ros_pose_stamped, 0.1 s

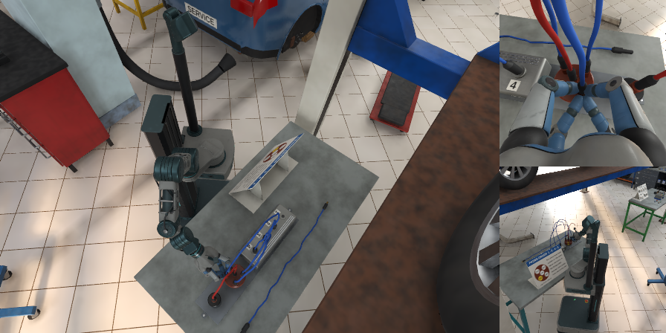R 190 -593 103, 63 -32 -71, -76 -42 -49, 11, tips 0 -21 155, 16 0 153, 0 9 149, -9 0 150. Base. Camera 264 -809 1363, 1 52 -86, 100 6 4
pose: {position: {x: 0.1898, y: -0.5932, z: 0.1031}, orientation: {x: -0.755, y: 0.534, z: -0.376, w: 0.056}}
gripper: {position: 0.0106}
thumb: {thumb_x: 0.0000, thumb_y: -0.0209, thumb_z: 0.1552}
index: {index_x: 0.0159, index_y: 0.0000, index_z: 0.1529}
middle: {middle_x: 0.0000, middle_y: 0.0087, middle_z: 0.1493}
ring: {ring_x: -0.0087, ring_y: 0.0000, ring_z: 0.1496}
base: {forward: 0.0000, left: 0.0000, turn_left: 0.000}

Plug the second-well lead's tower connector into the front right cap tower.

pose: {position: {x: 0.1902, y: -0.5929, z: 0.0940}, orientation: {x: -0.757, y: 0.535, z: -0.371, w: 0.055}}
gripper: {position: 0.0000}
thumb: {thumb_x: 0.0000, thumb_y: 0.0032, thumb_z: 0.1407}
index: {index_x: -0.0140, index_y: 0.0000, index_z: 0.1311}
middle: {middle_x: 0.0000, middle_y: -0.0111, middle_z: 0.1336}
ring: {ring_x: 0.0129, ring_y: 0.0000, ring_z: 0.1332}
base: {forward: 0.0001, left: 0.0000, turn_left: 0.000}
